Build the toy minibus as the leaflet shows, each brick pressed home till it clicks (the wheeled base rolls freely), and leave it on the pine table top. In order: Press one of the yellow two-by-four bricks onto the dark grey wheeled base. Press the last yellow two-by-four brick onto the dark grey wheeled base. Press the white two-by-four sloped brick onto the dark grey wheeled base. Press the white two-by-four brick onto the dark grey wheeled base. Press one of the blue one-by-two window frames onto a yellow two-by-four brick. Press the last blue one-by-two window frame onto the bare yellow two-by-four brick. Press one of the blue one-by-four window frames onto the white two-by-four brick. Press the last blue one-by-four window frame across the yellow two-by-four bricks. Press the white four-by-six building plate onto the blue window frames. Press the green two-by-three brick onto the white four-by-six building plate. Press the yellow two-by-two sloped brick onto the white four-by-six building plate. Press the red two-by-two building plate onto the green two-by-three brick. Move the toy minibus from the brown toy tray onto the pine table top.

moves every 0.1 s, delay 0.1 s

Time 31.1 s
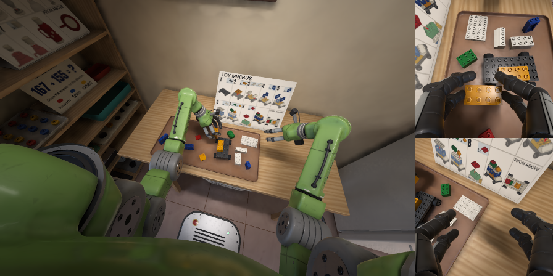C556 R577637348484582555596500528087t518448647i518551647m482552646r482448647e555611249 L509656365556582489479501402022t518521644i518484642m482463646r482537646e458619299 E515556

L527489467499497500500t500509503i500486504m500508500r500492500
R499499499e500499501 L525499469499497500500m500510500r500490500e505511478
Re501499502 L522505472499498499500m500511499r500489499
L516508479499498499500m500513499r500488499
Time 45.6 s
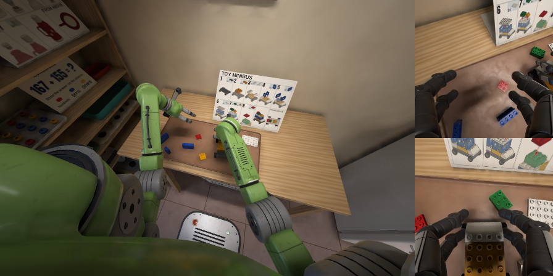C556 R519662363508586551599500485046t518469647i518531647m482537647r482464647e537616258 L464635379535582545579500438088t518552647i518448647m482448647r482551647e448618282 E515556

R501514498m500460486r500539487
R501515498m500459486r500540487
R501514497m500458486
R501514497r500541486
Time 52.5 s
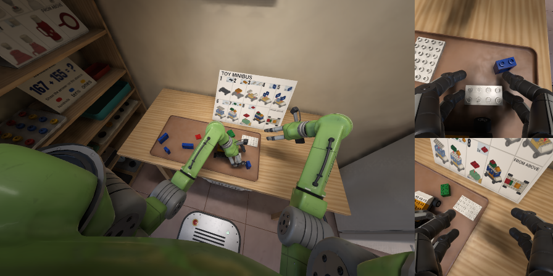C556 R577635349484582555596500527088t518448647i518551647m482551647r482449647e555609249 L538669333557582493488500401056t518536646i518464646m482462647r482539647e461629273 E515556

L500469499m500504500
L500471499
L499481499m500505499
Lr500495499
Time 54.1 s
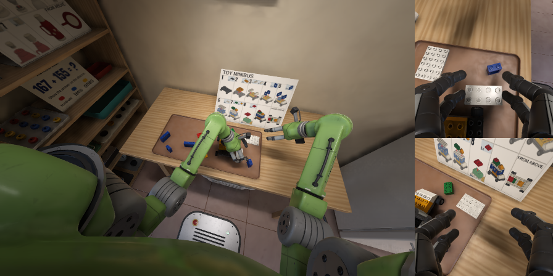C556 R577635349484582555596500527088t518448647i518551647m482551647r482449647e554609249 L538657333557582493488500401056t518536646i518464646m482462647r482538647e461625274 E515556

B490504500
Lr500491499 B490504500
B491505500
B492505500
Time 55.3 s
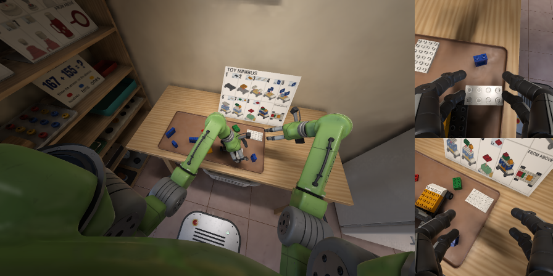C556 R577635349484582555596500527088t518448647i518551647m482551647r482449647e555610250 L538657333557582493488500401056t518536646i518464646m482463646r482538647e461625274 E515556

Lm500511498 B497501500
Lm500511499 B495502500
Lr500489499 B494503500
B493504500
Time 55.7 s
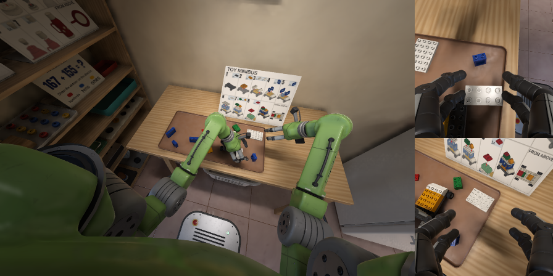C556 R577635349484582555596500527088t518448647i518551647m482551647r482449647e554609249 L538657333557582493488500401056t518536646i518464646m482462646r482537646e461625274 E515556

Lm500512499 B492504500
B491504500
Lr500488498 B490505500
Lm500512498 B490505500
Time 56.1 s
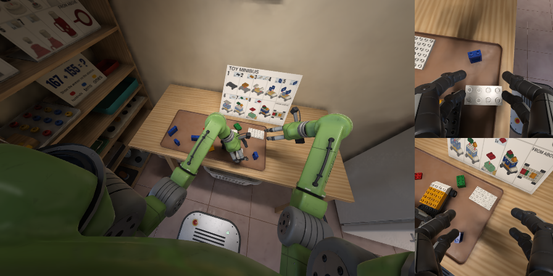C556 R577635349484582555596500527088t518448647i518551647m482551647r482449647e555609249 L538657333557582493488500401056t518536646i518464646m482463647r482538647e462625274 E515556

B490505500
B491504500
Lm500513498r500487498 B491504500
B492504500
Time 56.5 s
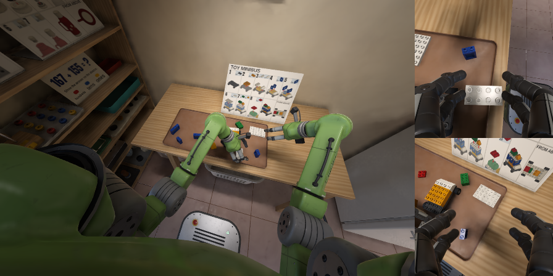C556 R577635349484582555596500527088t518448647i518551647m482551647r482449647e555610249 L538657333557582493488500401056t518536646i518464646m482463647r482538646e462625274 E515556

B493504500
B495503500
B496502500
Lr500486499 B497501500
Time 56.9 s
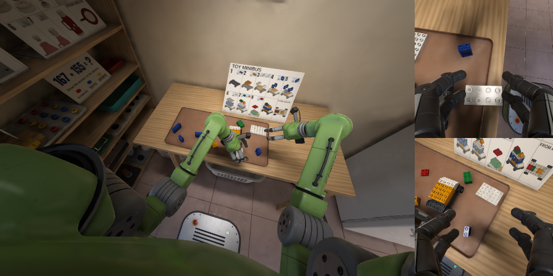C556 R577635349484582555596500527088t518448647i518551647m482551647r482449647e555610250 L538657333557582493488500401056t518536646i518464646m482463647r482538646e462625274 E515556

hold
B498501500
Lm500514498r500486498 B497502500
B494503500
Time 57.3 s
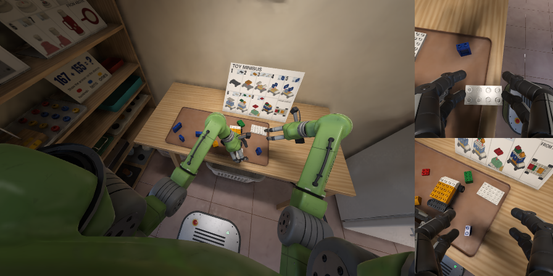C556 R577635349484582555596500527088t518448647i518551647m482551647r482449647e554610249 L538657333557582493488500401056t518536646i518464646m482463647r482537647e461625274 E515556

B493504500
Lr500485497 B492504500
Lm500514497 B493504500
B494503501
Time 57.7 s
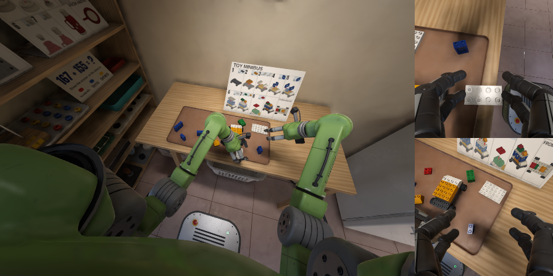C556 R577635349484582555596500527088t518448647i518551647m482551647r482449647e555610249 L538657333557582493488500401056t518536646i518464646m482463647r482537647e461625274 E515556

B496502500
Lm500515497
hold
hold
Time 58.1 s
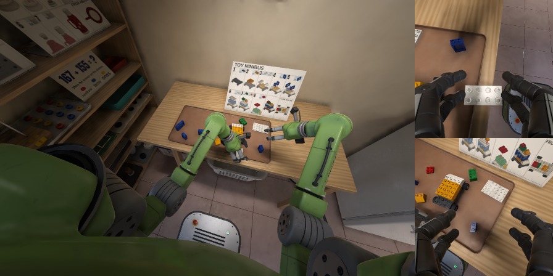C556 R578635349484582555596500527088t518448647i518551647m482551647r482449647e555610250 L538657333557582493488500401056t518536646i518464646m482462646r482537647e462625275 E515556

Lr500485497
Lm500516498
hold
hold
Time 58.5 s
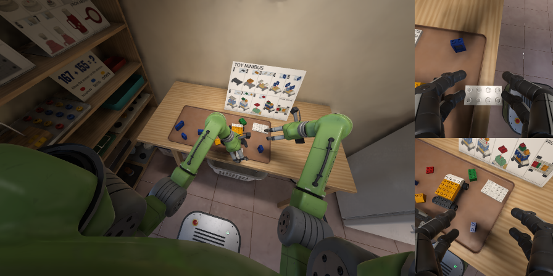C556 R577635349484582555596500527088t518448647i518551647m482551647r482449647e554610249 L538657333557582493488500401056t518536646i518464646m482463646r482537647e461625274 E515556

hold
L500499501500497500500
L500499504500493500500
L499499507500488500500m500517497
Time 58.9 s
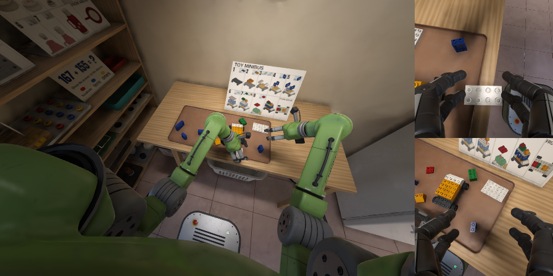C556 R577635349484582555596500527088t518448647i518551647m482551647r482449647e554610249 L538657333557582494490500400056t518536646i518464646m482462647r482537647e461625274 E515556

L499499509500484500500t500498500i500502500m500509499r500492498
L499498511500482500500t500495499i500508499m500511498r500489498
L499498512501481500500t500486498i500520496m500521496r500479496
L499498512501481500500t500480495i500529491m500532491r500467491
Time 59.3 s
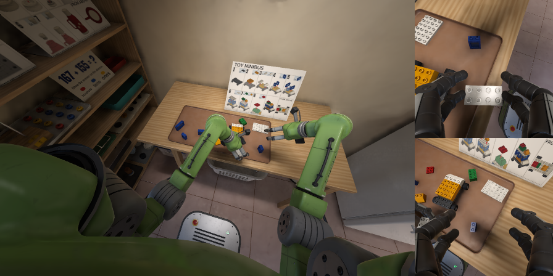C556 R577635349484582555596500527088t518448647i518551647m482551647r482449647e555610249 L538657338557582507513500401048t518533646i518469646m482463646r482537646e461625272 E515556

L500498511500481500500t500504501i500494501m500504500r500496500
L500497512500481500500i500484504r500496500
L499497512501481500500t500510503i500484505m500508500r500492500
L499497511501481500500m500511500r500490500
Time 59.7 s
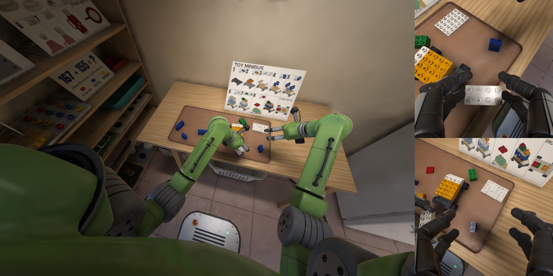C556 R577635349484582555596500527088t518448647i518551647m482551647r482449647e555610249 L538656344553582522539500408045t518532646i518471646m482462647r482538647e460626271 E515556

L499498511501481500500m500512499r500489499
L499498511500481500500m500513499r500488499
L499498511500481500500m500514498r500486498
L499497511501481500500m500515498r500485498
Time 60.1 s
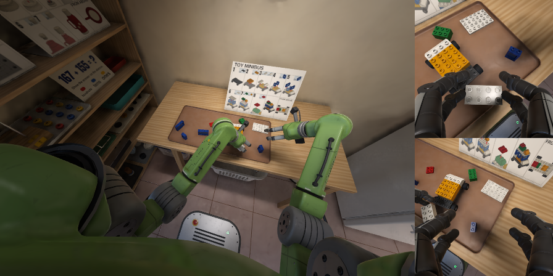C556 R577635349484582555596500527088t518448647i518551647m482551647r482449647e555610249 L538655349545582535562500422046t518531647i518469647m482463647r482538647e461625270 E515556

L499497512501481500500m500516498r500484498
L499497512500481500500m500517497r500483498
L499497511500481500500m500518497r500481497
L499497511501481500500m500520496r500480497
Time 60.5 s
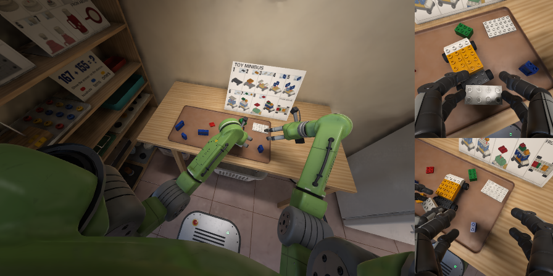C556 R577635349484582555596500527088t518448647i518551647m482551647r482449647e555610249 L537655355533582546581500442046t518531647i518469647m482463647r482537648e464624272 E515556

L499498511501481500500m500521496r500479496
L499498511500481500500m500522496r500478496
L499498511500481500500m500523495r500477495
L499498510500483500500m500524495r500476495
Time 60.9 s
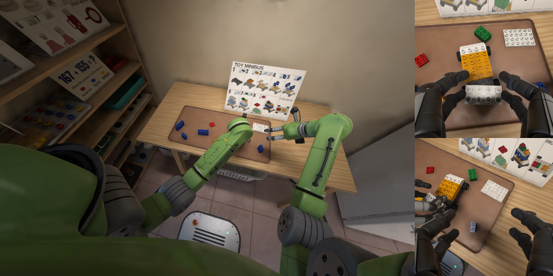C556 R577635349484582555596500527088t518448647i518551647m482551647r482449647e554610249 L536654360520582554594500466046t518531647i518469647m482463647r482537648e469622274 E515556

L499498508500485500500m500525494r500475494
L499498505501489500500m500526494r500474494
L498499503501493500500m500527493r500473493
Lm500528493r500472493
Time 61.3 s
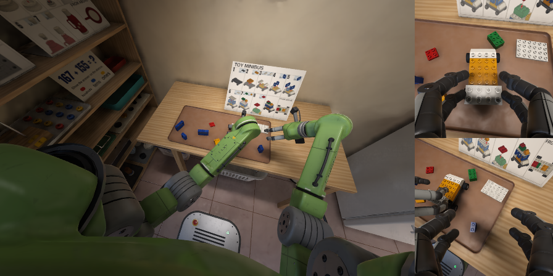C556 R577635349484582555596500527088t518448647i518551647m482551647r482449647e554609249 L536654363509582557599500484046t518531647i518469647m482463647r482537647e474620277 E515556

L499499500m500529492r500471492
Lm500530492r500470492
Lm500531491
L499500499m500532491r500469491
L499503499m500533490r500468490
L500507499r500467490
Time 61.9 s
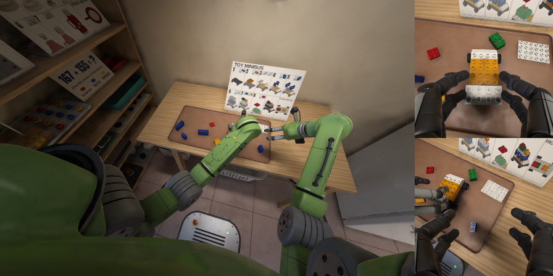C556 R577635349484582555596500527088t518448647i518551647m482551647r482449647e554610249 L536654363508582557599500486046t518531647i518469647m482463647r482537647e474620278 E515556

L500510499m500534489r500466489
L499510499m500535489r500465489
L499508499m500536488r500464488
L499505499m500537488r500463488
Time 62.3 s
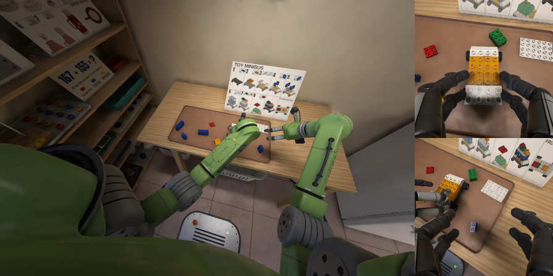C556 R577635349484582555596500527088t518448647i518551647m482551647r482449647e554610249 L536657363508582557599500486046t518531647i518469647m482463647r482537647e474621277 E515556

L499503499m500538487r500463487
L499501500r500462487
L499501500m500539486r500461486
L500501500m500540486r500460486
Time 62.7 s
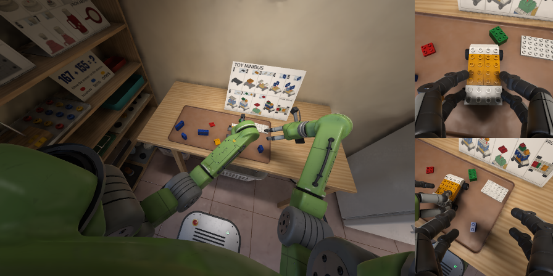C556 R577635349484582555596500527088t518448647i518551647m482551647r482449647e554610249 L536659363508582557599500486046t518531647i518469647m482463647r482536647e474622277 E515556

L500502499
L499502499m500541485r500459485
L499502499m500542485
L498503500r500458485
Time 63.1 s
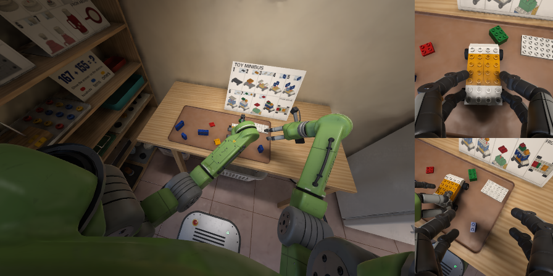C556 R577635349484582555596500527088t518448647i518551647m482551647r482449647e554610249 L536660363508582557599500486046t518531647i518469647m482464647r482536647e474622277 E515556

L498505499m500542485
L498506499499500500500
L498508499
L498511500
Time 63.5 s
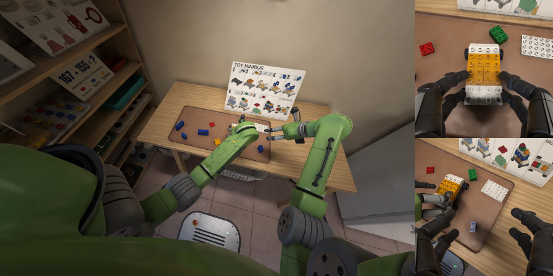C556 R577635349484582555596500527088t518448647i518551647m482551647r482449647e554610250 L536661364508582557599500486046t518531647i518469647m482464647r482536647e474622278 E515556

L498513499
L498514499
L497516498
L497515499
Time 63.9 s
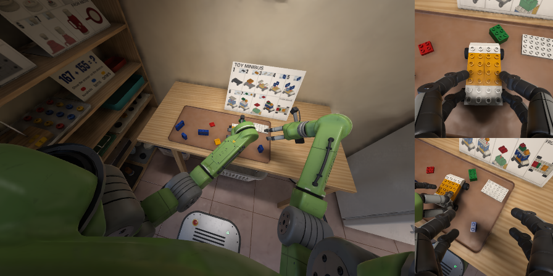C556 R578635349484582555596500527088t518448647i518551647m482551647r482449647e555610250 L536662364509582557599500486046t518531647i518469647m482464647r482536647e474622278 E515556

hold
hold
hold
hold
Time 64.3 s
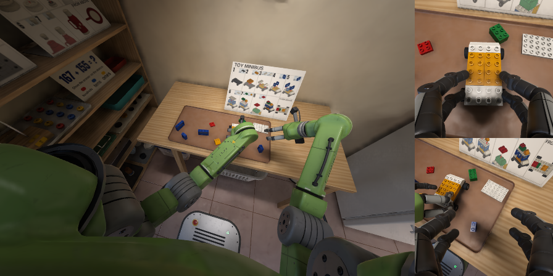C556 R578635349484582555596500527088t518448647i518551647m482551647r482449647e555610250 L536662364509582557599499486046t518531647i518469647m482464646r482536647e474623278 E515556

L498511499
L498507499
L499503500
L499500500
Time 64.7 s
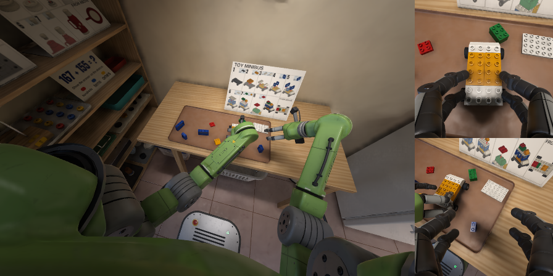C556 R577635349484582555596500527088t518448647i518551647m482551647r482449647e555610250 L536662364509582557599500485046t518531647i518469647m482464646r482536647e474622278 E515556

L498500500500502500500
L497500499501506500500
L495500499501511500500
L493500500500515500500
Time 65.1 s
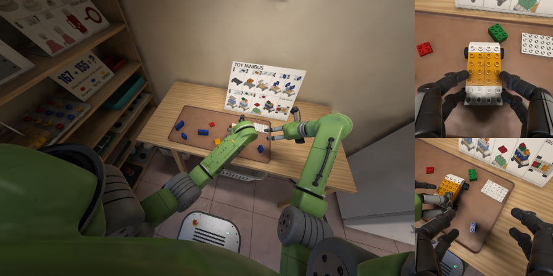C556 R577635349484582555596500527088t518448647i518551647m482551647r482449647e554609249 L536661363510582556598500482046t518531647i518469647m482464647r482537647e473622277 E515556

L492500502500517500500
L492500503500518500500
L493500503500518500500
L493500502500518500500
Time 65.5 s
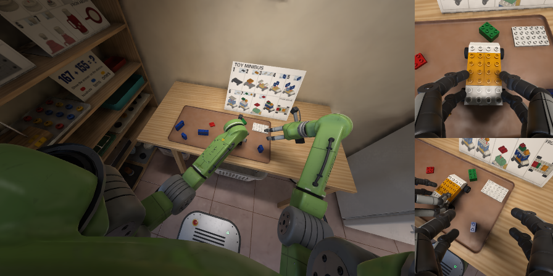C556 R577635349484582555596500527088t518448647i518551647m482551647r482449647e555609249 L534661364523582552592500460046t518531647i518469647m482464647r482536647e468624276 E515556

L493500502501518500500
L493500503501518500500
L494500504500518500500
L494500505500518500500
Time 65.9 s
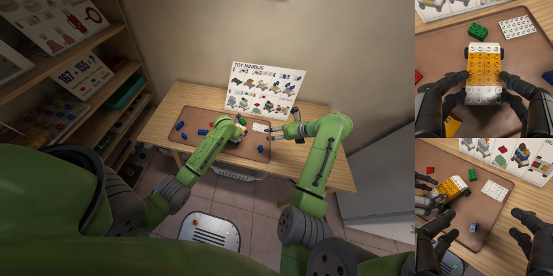C556 R577635349484582555596500527088t518448647i518551647m482551647r482449647e554609249 L532661365535582545579500438046t518531647i518469647m482464647r482536647e464625276 E515556

L495500505500518500500
L495500505500518500500
Re500499501 L495500505500518500500e500501514
L495500505500518500500
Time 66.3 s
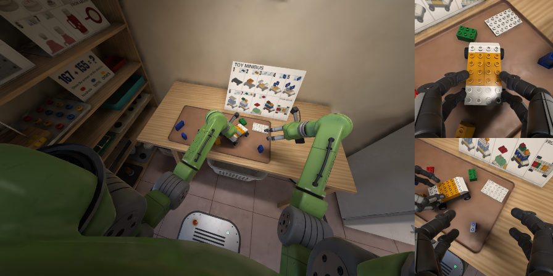C556 R577635349484582555596500527088t518448647i518551647m482551647r482449647e554609249 L530661367546582534560500420046t518531647i518469647m482464647r482537647e463624280 E515556

L496500506500518500500
L496500506500517501500
L497500506500517500500
L497500506500518500500
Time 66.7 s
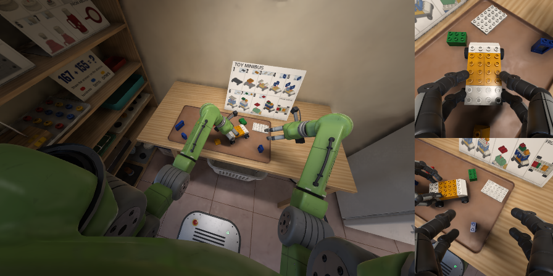C556 R577635349484582555596500527088t518448647i518551647m482551647r482449647e555609249 L529661369553582522538500408046t518531647i518469647m482464647r482537647e464623286 E515556

L497500506500518500500
L498500506500518500500
L499500506500518500500
L499500507501518501500
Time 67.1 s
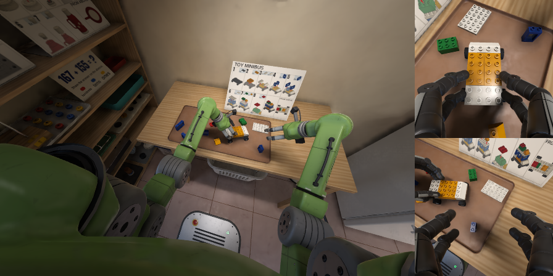C556 R577635349484582555596500527088t518448647i518551647m482551647r482449647e554609249 L529661371557582507514499401046t518531647i518469647m482464647r482537647e465620295 E515556

L499500507501518500500
L500500506500517500500
L500500506500517500500
L501500506500517500500
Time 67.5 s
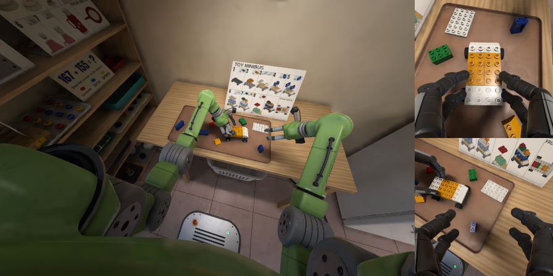C556 R577635349484582555596500527088t518448647i518551647m482551647r482449647e554609249 L529661374557582493488500401046t518531647i518469647m482464647r482537647e467614305 E515556

L501500505500516500500
L501500504501514500500t500504500i500496500m500538487r500461487
L501500503501510500500t500510500i500490500m500533489r500466489
L501500502500506500500t500515500i500485500m500527492r500472492
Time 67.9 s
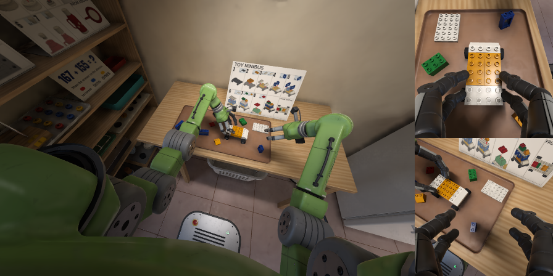C556 R577635349484582555596500527088t518448647i518551647m482551647r482449647e554609249 L529661375554582480466500406048t518532647i518468647m482464647r482537647e470607315 E515556

L501500500500503500500t500517500i500483500m500520496r500479495
Lm500516497r500481496
Lm500513498r500483497
L499500499m500510499r500486498
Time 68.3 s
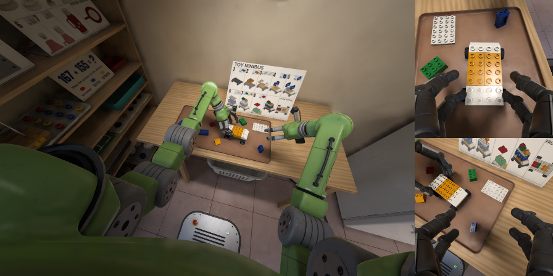C556 R577635348484582555596500527088t518448647i518551647m482551647r482449647e554609249 L529661376553582477460500408084t518551647i518451647m482464646r482538647e471605317 E515556

Lm500508499r500488498
Li500499500m500505500r500491499
Lm500502500r500494499
Lm500499500r500496500
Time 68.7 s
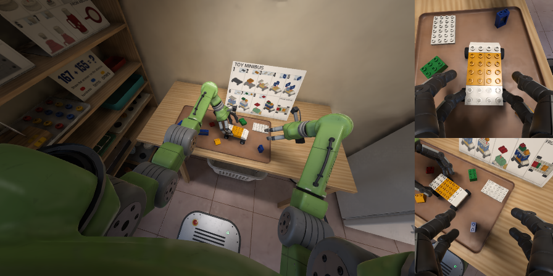C556 R577634348484582555596500527088t518448647i518551647m482551647r482449647e554609249 L529661376553582477461500408088t518552647i518449647m482463647r482538647e471605317 E515556

Lm500497500r500499500
Lm500494500r500501500
L500499499m500493501r500504501
Lm500490500r500506500
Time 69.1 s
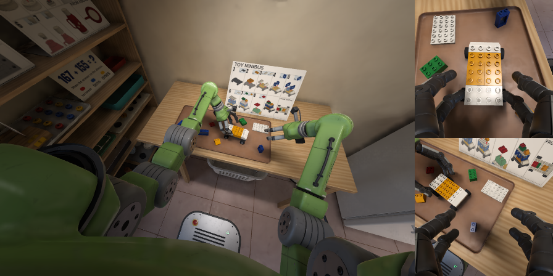C556 R577635348484582555596500527088t518448647i518551647m482551647r482449647e554609249 L529661376553582477461500408088t518552647i518448647m482460647r482539647e471605317 E515556

Lm500491500r500509500
Lr500509500
Lr500507500
hold
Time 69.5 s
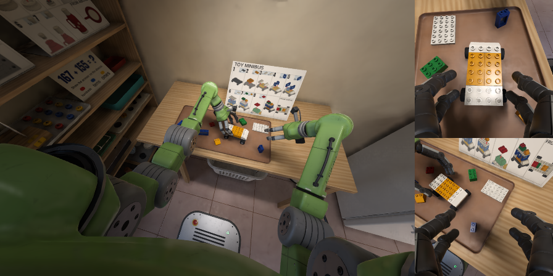C556 R577635348484582555596500527088t518448647i518551647m482551647r482449647e554609249 L529661376553582477461500408088t518552647i518448647m482449647r482548647e471605317 E515556

R501499499 L499498499
R507499496500502500500 L500494499
R515499492500504500500 L502488497500499500500
R529500486500507500500 L511482490500496500500
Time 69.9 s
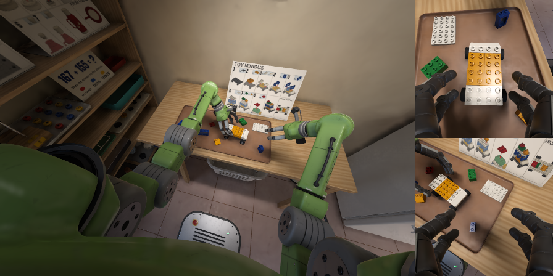C556 R578634348485582555596500526088t518448647i518551647m482551647r482449647e555609249 L529660376553582477461500408088t518552647i518448647m482449647r482551647e471605317 E515556

R540500481500510500500 L521480483500492499500t500495500i500502500m500502500r500498500
R546499478500512500500 L533483475500487498500t500489500i500508500m500507500r500493500
R547499478500512499500 L540490470499484498500t500487500i500512500m500511500r500489500
R543499480500511499500 L543496467499484498500i500512500m500511500r500489500
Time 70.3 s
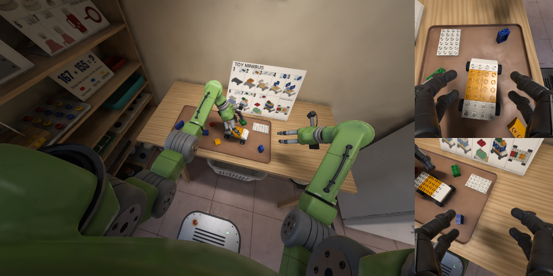C556 R593635341491582556599501514088t518448647i518551647m482551647r482449647e557609246 L537653370556581484471500404081t518547647i518451647m482451647r482549647e472607309 E515556

R537500483500510499500e505499499 L543498468499484497500i500512500m500511500r500488500e509520469
R526500488500508499500 L542499468500483497500t500496500i500511500m500511500r500489500
R515499493500505499500 L541500469500483497500t500496500i500505500m500505500r500495500
R506499496 L537503471500485497500t500495500i500504500m500505500r500496500
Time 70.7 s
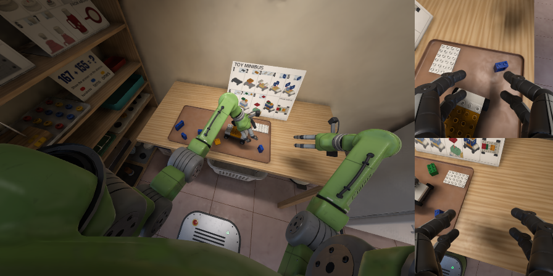C556 R609635335500582557600500500088t518448647i518551647m482551647r482449647e559609246 L555652358560580497495500400057t518538647i518465647m482464647r482535647e476615296 E515556

L532506475500487498500t500495500
L522509482500491498500i500505499m500506499r500494499
L513508489500495499500t500490498i500516496m500516496r500484496
L505505495501498499500t500499500i500499500m500500499r500500499
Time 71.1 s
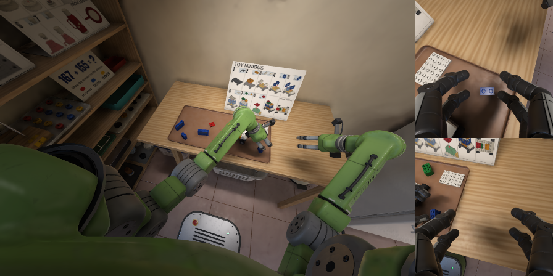C556 R611635334501582557600500498088t518448647i518551647m482551647r482449647e560609246 L569655348562578508513500401046t518532647i518470647m482470647r482531647e478618287 E515556

L501501497501499499500i500496501m500496501r500504501
Lm500492502r500508502
hold
hold
